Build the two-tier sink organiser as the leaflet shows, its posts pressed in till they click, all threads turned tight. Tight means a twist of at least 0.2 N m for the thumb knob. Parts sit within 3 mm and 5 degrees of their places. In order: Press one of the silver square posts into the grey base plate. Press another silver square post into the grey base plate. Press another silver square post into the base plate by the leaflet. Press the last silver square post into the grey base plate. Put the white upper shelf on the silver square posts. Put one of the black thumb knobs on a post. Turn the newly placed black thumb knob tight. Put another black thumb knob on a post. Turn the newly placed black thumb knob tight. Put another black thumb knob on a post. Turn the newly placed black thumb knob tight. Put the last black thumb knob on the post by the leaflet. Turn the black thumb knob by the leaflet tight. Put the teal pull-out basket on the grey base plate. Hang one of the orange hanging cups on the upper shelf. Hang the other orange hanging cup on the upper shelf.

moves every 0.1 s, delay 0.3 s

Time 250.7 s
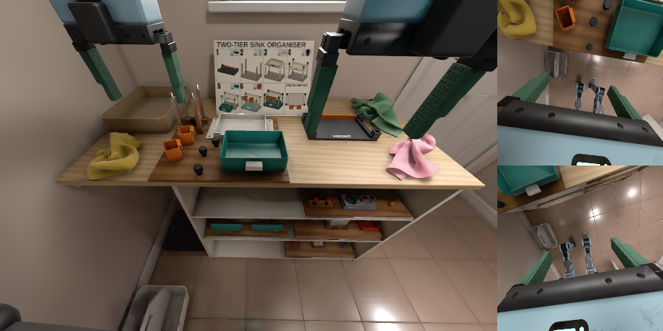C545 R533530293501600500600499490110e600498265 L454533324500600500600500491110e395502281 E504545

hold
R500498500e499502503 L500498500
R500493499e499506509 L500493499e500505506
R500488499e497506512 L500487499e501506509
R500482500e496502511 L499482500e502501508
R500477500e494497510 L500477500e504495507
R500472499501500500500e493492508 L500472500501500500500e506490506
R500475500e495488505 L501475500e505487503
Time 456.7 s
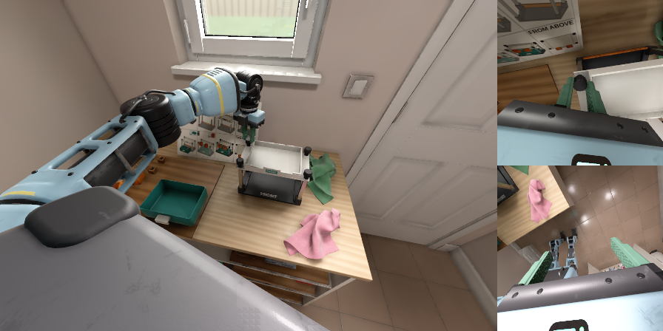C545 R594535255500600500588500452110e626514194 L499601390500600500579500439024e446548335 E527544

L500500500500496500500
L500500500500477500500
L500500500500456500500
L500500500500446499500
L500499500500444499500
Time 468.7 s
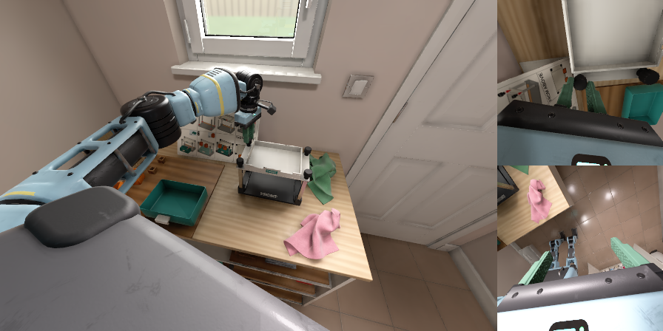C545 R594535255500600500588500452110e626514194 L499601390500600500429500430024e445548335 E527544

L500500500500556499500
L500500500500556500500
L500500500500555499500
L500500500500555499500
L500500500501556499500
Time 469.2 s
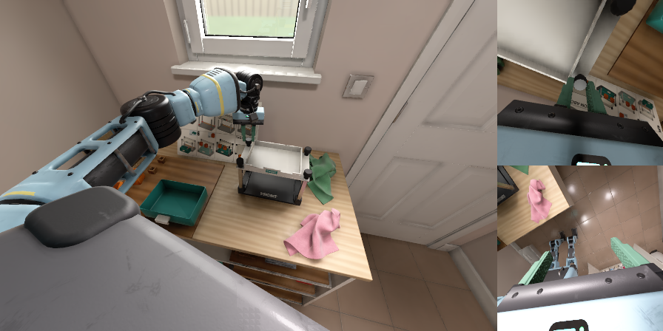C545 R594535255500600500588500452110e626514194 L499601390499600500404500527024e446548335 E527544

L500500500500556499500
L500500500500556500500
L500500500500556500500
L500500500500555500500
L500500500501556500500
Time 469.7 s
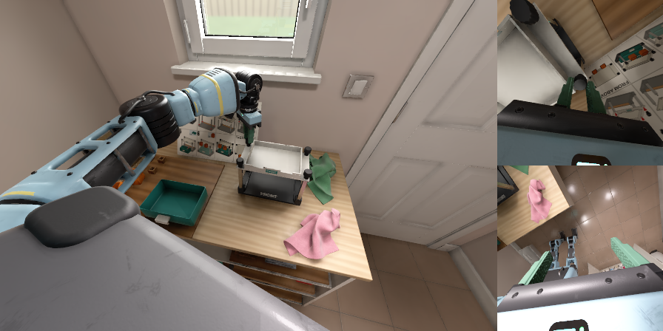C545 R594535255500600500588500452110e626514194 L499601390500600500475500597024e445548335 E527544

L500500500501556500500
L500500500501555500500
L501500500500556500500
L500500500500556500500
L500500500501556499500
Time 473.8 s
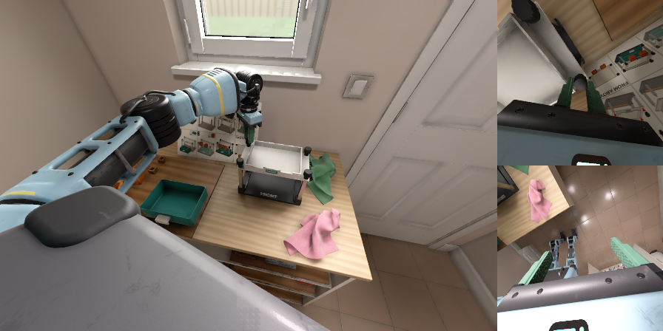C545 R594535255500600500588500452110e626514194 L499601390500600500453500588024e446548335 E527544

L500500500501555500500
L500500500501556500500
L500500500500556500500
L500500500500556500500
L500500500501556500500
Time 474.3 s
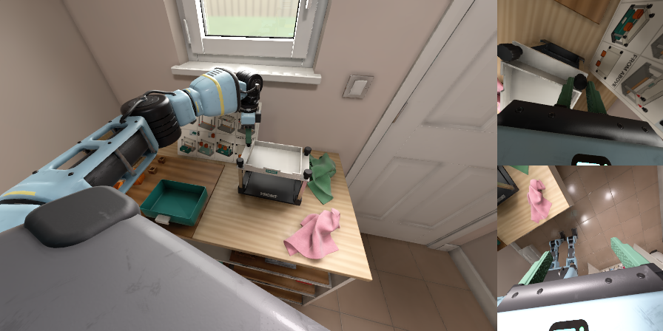C545 R594535255500600500588500452110e626514194 L499601390500600500527500596024e446548335 E527544

L500500500501556499500
L500500500500555499500
L500501500500556500500
L500501500501557500500
L500501500500544500500
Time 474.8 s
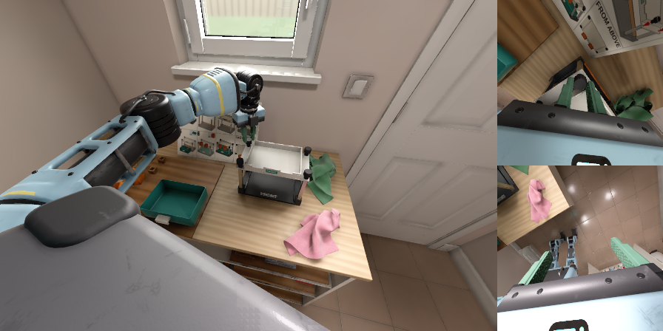C545 R594535255500600500588500452110e626514194 L499601390500600500597500526024e445548335 E527544

L501501500500522500500
hold
hold
L501500500500501500516
hold
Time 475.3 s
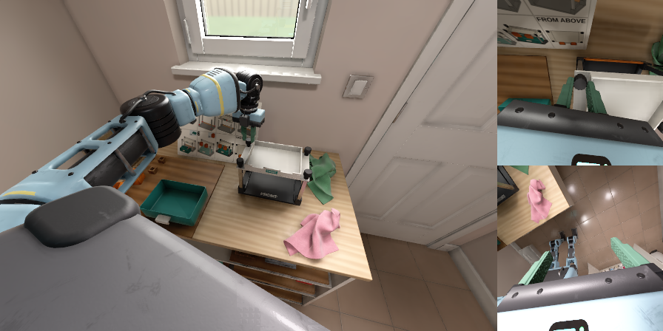C544 R594535255500600500588500452110e626514195 L499601390500600500590500457024e446548335 E527544

hold
hold
hold
hold
L498497499
L493483494
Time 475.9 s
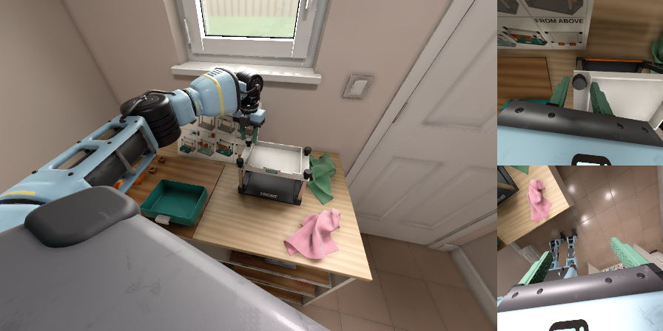C545 R594536255500600500588500452110e626514194 L500601390500600500590500456040e446548335 E527544

L486470488500499500500
L476478478501498499503
L467497470500497499507e444498496
L462509466500497500500
L462511465500497500505
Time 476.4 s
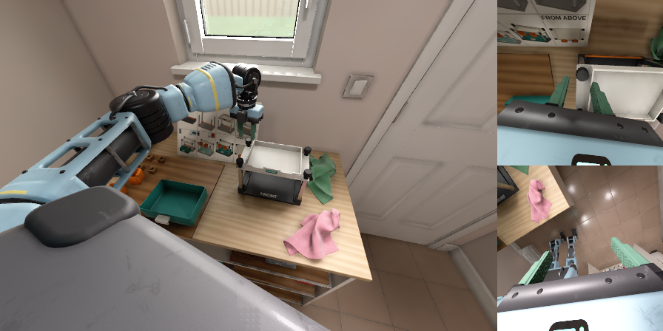C545 R594535255500600500588500452110e626514194 L495593386500600501590500457040e434544335 E527544

L463511464500497500500
L463511464500497500505
L462512464500497500500
L462512465500497500505
L462512465500496500500
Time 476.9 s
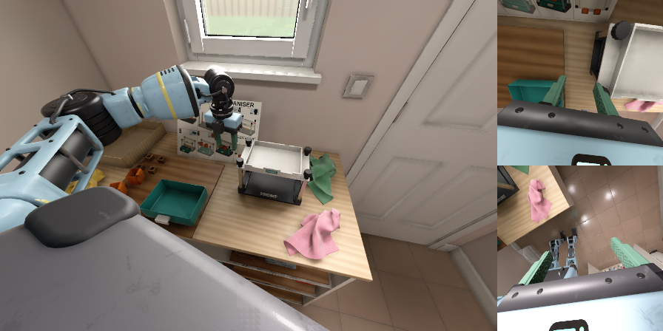C545 R594535255500600500588500452110e626514194 L475597368501600503592500462057e405546328 E527544

L462511465500496500504
L462511464500497500500
L462511464500497500505
L462511465500497500500
L462511465500497500503
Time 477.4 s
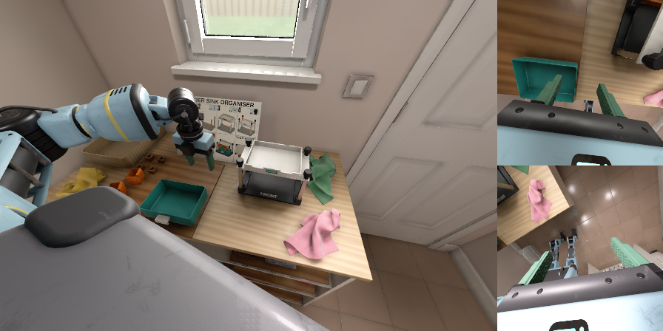C545 R594535255500600500588500452110e626514194 L455603349501600504595501468066e382548313 E527544

L463511465500497499500
L464512466500497500500
L469518471500498500500e480497459
L475526477500498500500
L484531486
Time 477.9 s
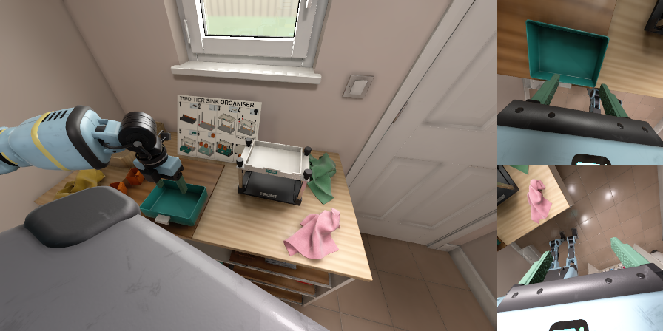C545 R594535255500600500588500452110e626514194 L434609330502600505596500473074e363546289 E527544

L492532493
L498521498
L500508500
hold
hold
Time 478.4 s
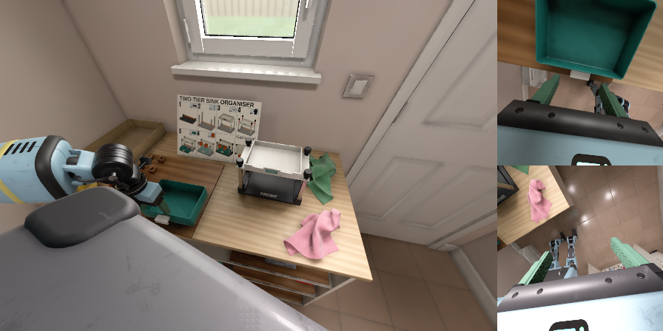C544 R593535255500600500588500452110e626514194 L424623321501600505597500476074e360545281 E527544

L501516499500499500500
L502532498500498500500
L502533499500498500500
L501525500
L500513500
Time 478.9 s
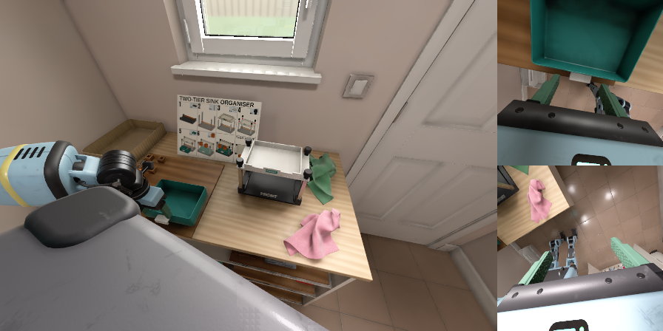C544 R593535255500600500588500452110e626514195 L424628320501600505597500477074e361546285 E527544

hold
L500500500
hold
L500500500500500500460
L500500500500500500460
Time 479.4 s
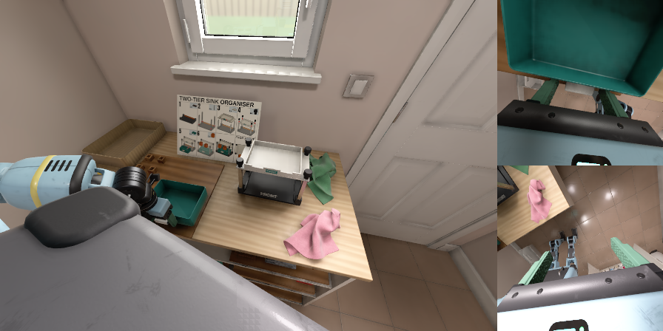C544 R593535255500600500588500452110e626514194 L425637320501600505598500478074e362547287 E527544

L500500500500500500460
L500500500500500500460
L500500500500500500460
L500500500500500500490
L502498500500500500490
L510486498500500500490
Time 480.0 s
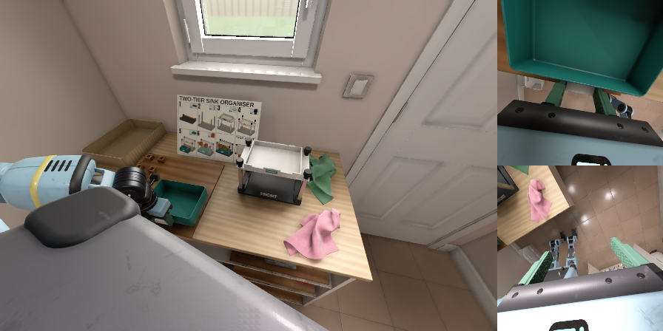C545 R593535255500600500588500452110e626514194 L425637320501600505598500478047e362547287 E527544

L522475497
L535480495500501500500
L546493493
L551501493
L552502493501501499500e537514546
L551502492e543510545
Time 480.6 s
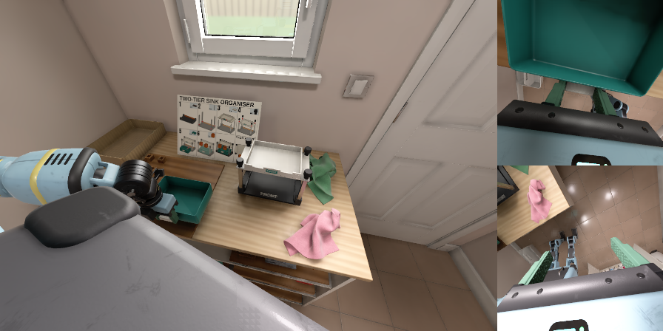C544 R593535255500600500588500452110e626514195 L436630318501600505597500478047e368550297 E527544

L551501492501501499500e548511542
L551502492500502500500e550515538
L551501492e552515532
L551501492e553513527
L551500492e554511522
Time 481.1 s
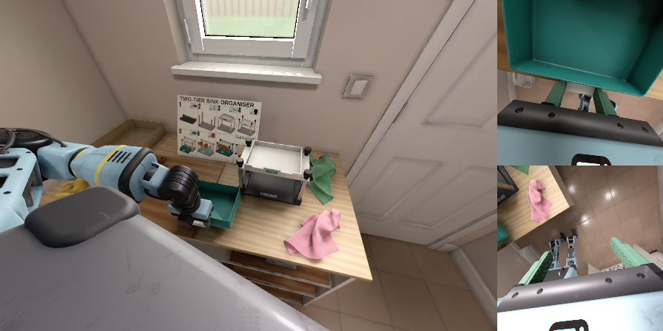C544 R594535255500600500588500452110e626514195 L464631314501600505597500476047e392557321 E527544

L551501492500501499500e555510518
L550500493
L551500493501501499500
L548500493501501499500
L529500495
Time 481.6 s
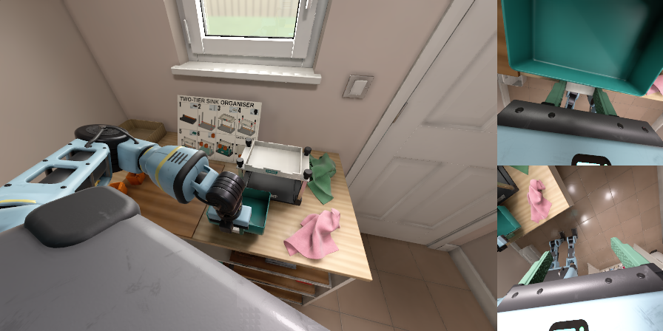C545 R594535255500600500588500452110e626514194 L491633309501600505597500475047e422564332 E527544

L510499498
hold
hold
hold
hold
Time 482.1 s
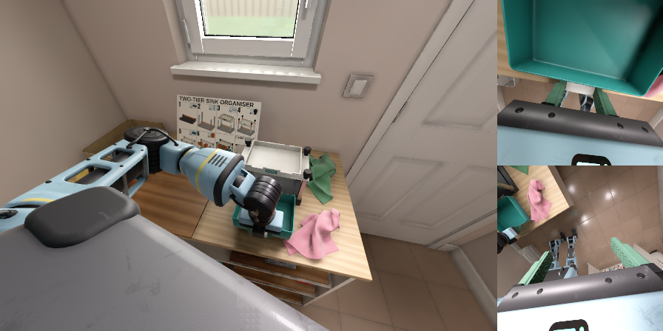C545 R593535255500600500588500452110e626514194 L507633306502600505597500474047e436566333 E527544

L503504508
L505508516
L506507520501499500500
L506504522501499500500
L507502525
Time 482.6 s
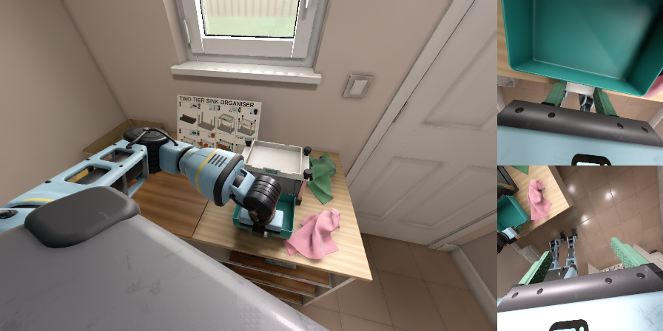C544 R594535255500600500588500452110e626514194 L508634309502600505596500474047e436566333 E527544

L507501529
L508501533
L508501533
L508501529
L506502522500500500510
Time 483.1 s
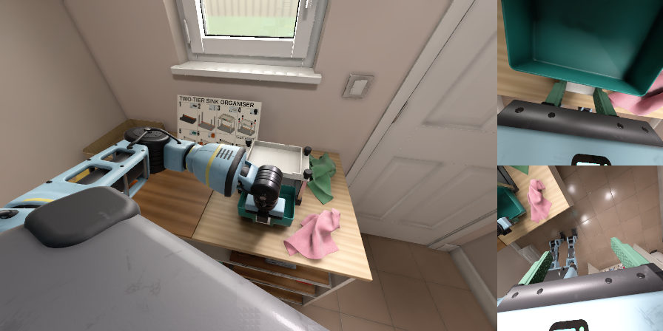C545 R594535255500600500588500452110e626514194 L512636322501600505597500474047e437566333 E527544

L503502513
L501501504501500500500
hold
hold
L499500500500500500491
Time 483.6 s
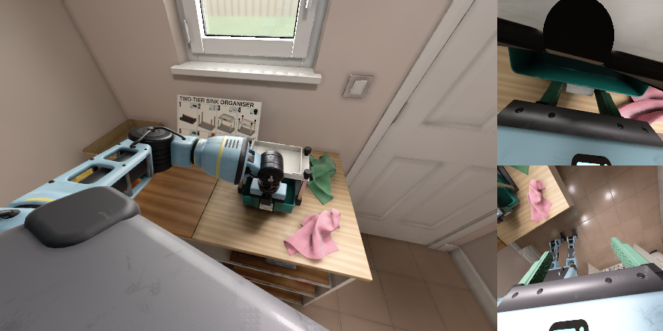C544 R594535255500600500588500452110e626514194 L515637334501600504597500474057e439566333 E527544

hold
hold
hold
hold
L501501506507500498500
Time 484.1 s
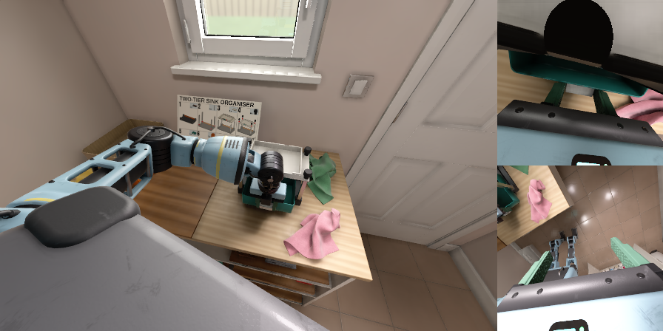C545 R594535255500600500588500452110e626514194 L515637334501600505597500474048e439566333 E527544

L503501511514500497500
L503500513516500496500
L504499513517500496500
L503500513517500496500e500498500
L504499512516500496500
L503499512515500496500
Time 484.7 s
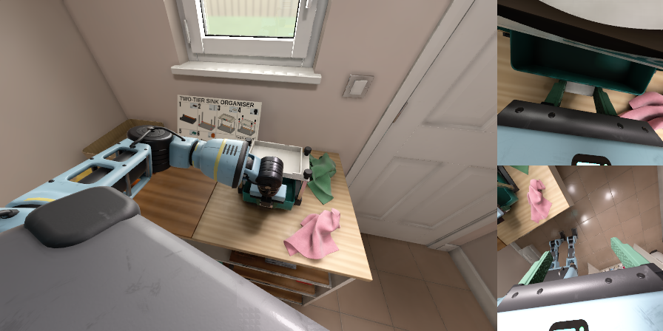C544 R594535255500600500588500452110e626514194 L516637338506597524597500474048e438565333 E527544

L503500512513500496500
L503499513508500498500
L503499513503500499500
L502500509
hold
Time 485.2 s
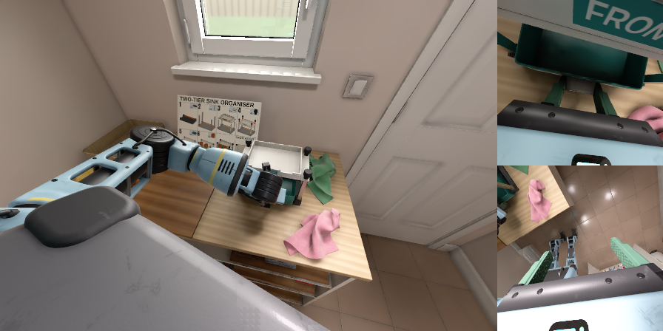C544 R594535255500600500588500452110e626514195 L518637345513586549597500474048e439566333 E527544

hold
L500500502500500500517
hold
hold
L500500501501499500500
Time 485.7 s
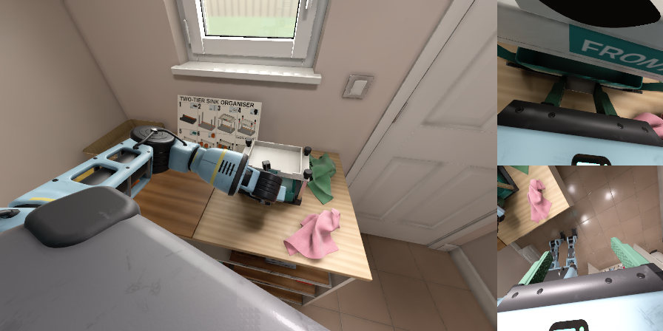C544 R594535255500600500588500452110e626514195 L519637348514586549597500474048e439566333 E527544

L498497494
L495492480
L494478477
L497460487
L495449497499498500500
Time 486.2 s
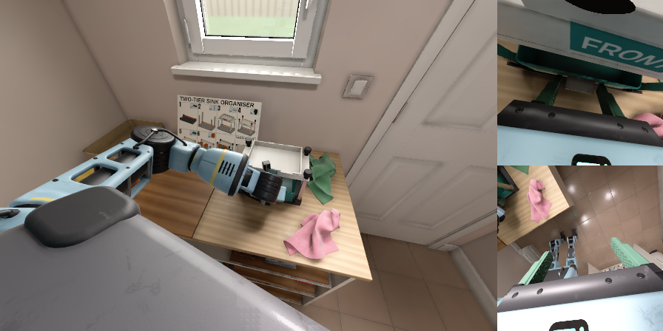C545 R594535255500600500588500452110e626514194 L518636345514585550597500474065e438566333 E527544

L488449501498496500500
L475462503498491498500
L461482504497486497500
L452497505495483497503
L450502505495482496500
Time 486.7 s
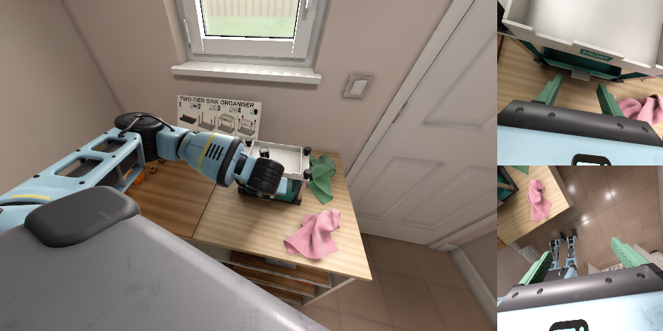C545 R594535255500600500588500452110e626514194 L513614341512586550598498479065e431555334 E527544

L450504505496481496500e456499488
L450504505496481496500e456498485
L450503505496482496500e456497482
L450503504496482496500e457497479
L451503504495482496500e459496477
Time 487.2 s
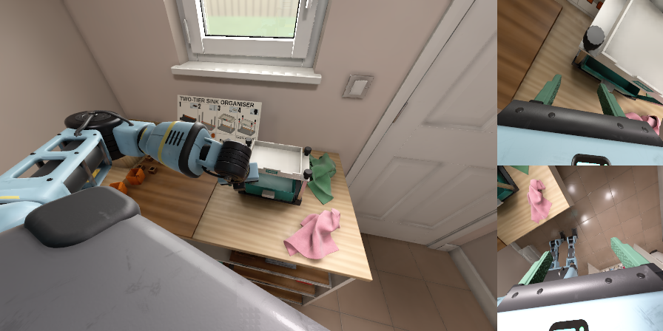C545 R594535255500600500588500452110e626514194 L487612344503589545599491512068e408554329 E527544

L451503504495482496503
L451504504496482496500
L450503505496481496500
L451504504495482496500
L450504504496482496500
